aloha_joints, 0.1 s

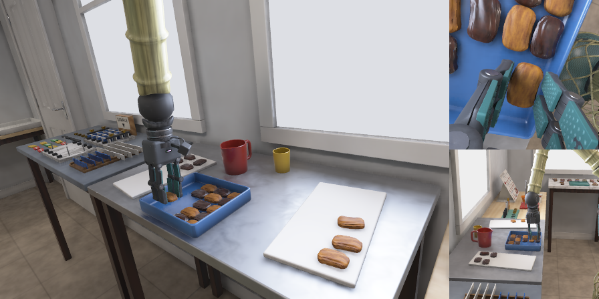R joints 136 10 21 126 -50 -27 -33, 552 -111 66, -8 1 -100, -100 0 8, 36. Torso joints 712. Base. Camera 193 -710 391, 67 68 -32, 68 -73 -12
[2.370, 0.178, 0.363, 2.202, -0.877, -0.467, -0.573, 0.32, 0.712, 0.000, 0.000, 0.000]

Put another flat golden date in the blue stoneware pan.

[2.330, 0.146, 0.341, 2.190, -0.894, -0.419, -0.558, 0.31, 0.711, 0.000, 0.000, 0.000]
